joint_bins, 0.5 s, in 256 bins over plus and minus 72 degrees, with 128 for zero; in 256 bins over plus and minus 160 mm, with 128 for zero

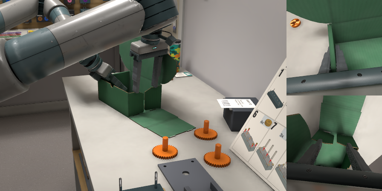R joints 113 19 -111 88 -63 71 -38, 632 -25 103, -1 16 -99, -99 -17 -2, 74. L joints 108 35 -123 127 43 -74 112, 644 184 26, 69 8 -72, 11 -99 0, 10. Torso joints 529. Base. Camera 63 -998 501, 47 81 -36, 87 -50 1

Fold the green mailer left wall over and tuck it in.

128 128 128 128 128 128 128 148 129 118 125 124 136 115 121 76 127 128 128 128
